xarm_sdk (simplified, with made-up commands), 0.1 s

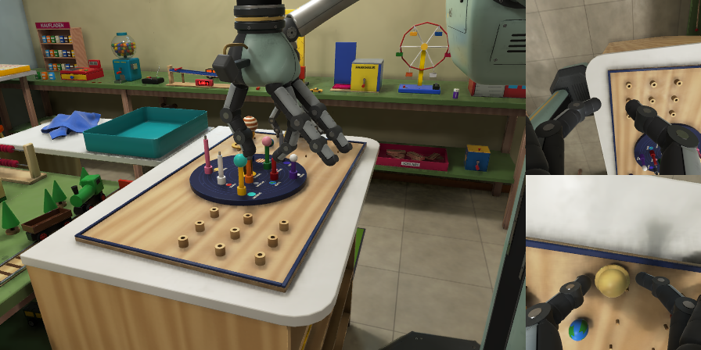R 517 -399 30, -3 -1 -100, -99 -10 3, 50, tips 0 -35 145, 23 103 129, 0 33 146, -23 100 131. L 407 359 253, 0 0 -100, 96 -28 0, 27, tips 0 23 145, 23 -103 129, 0 -22 146, -23 -103 129. Base. Camera 276 857 435, 24 -89 -40, -97 -25 -3
right.set_servo_cartesian([517.2, -399.0, 30.4, 178.4, -0.2, -84.2])
right.set_gripper_position(340)
right.move_thumb(0.0, -34.8, 144.9)
right.move_index(23.0, 102.8, 128.9)
right.move_middle(0.0, 33.3, 146.3)
right.move_ring(-23.0, 100.5, 131.1)
left.set_servo_cartesian([406.7, 359.4, 252.6, -179.9, 0.0, 73.5])
left.set_gripper_position(184)
left.move_thumb(0.0, 23.3, 144.6)
left.move_index(23.0, -102.6, 129.3)
left.move_middle(0.0, -21.7, 146.4)
left.move_ring(-23.0, -102.7, 129.0)
base.move(0.0, 0.0, 0.0)

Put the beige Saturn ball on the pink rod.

right.set_servo_cartesian([517.1, -399.0, 30.5, 178.4, -0.2, -84.2])
right.set_gripper_position(285)
right.move_thumb(0.0, -29.8, 144.9)
right.move_index(23.0, 102.9, 128.8)
right.move_middle(0.0, 28.3, 146.3)
right.move_ring(-23.0, 102.8, 128.9)
left.set_servo_cartesian([406.6, 359.3, 252.6, -179.9, 0.0, 73.5])
left.set_gripper_position(189)
left.move_thumb(0.0, 23.2, 144.4)
left.move_index(23.0, -102.7, 129.0)
left.move_middle(0.0, -22.0, 146.4)
left.move_ring(-23.0, -102.6, 129.1)
base.move(-0.1, -0.1, 0.0)
